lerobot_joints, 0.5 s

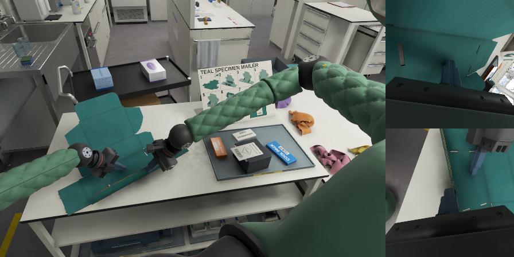R joints 82 26 -111 109 54 -35 -11, 680 137 74, 23 57 -79, 87 24 42, 0. L joints 66 55 -93 97 104 -37 41, 779 228 16, 18 -63 -76, 19 -74 65, 0. Torso joints 816. Base. Camera 43 235 774, 72 -31 -62, -39 -92 2
{"right_j1.pos": 82.1, "right_j2.pos": 25.9, "right_j3.pos": -110.8, "right_j4.pos": 109.0, "right_j5.pos": 53.8, "right_j6.pos": -34.9, "right_j7.pos": -11.4, "right_grip.pos": 0, "left_j1.pos": 65.9, "left_j2.pos": 54.6, "left_j3.pos": -92.8, "left_j4.pos": 96.6, "left_j5.pos": 103.5, "left_j6.pos": -36.6, "left_j7.pos": 40.6, "left_grip.pos": 0, "t1.pos": 816.3, "forward.pos": 0.0, "left.pos": 0.0, "turn_left.pos": 0.0}

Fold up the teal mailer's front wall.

{"right_j1.pos": 84.1, "right_j2.pos": 23.1, "right_j3.pos": -112.3, "right_j4.pos": 102.4, "right_j5.pos": 60.3, "right_j6.pos": -31.3, "right_j7.pos": -16.3, "right_grip.pos": 0, "left_j1.pos": 65.8, "left_j2.pos": 54.3, "left_j3.pos": -93.1, "left_j4.pos": 96.3, "left_j5.pos": 103.5, "left_j6.pos": -37.1, "left_j7.pos": 40.6, "left_grip.pos": 0, "t1.pos": 814.7, "forward.pos": 0.0, "left.pos": 0.1, "turn_left.pos": 0.0}
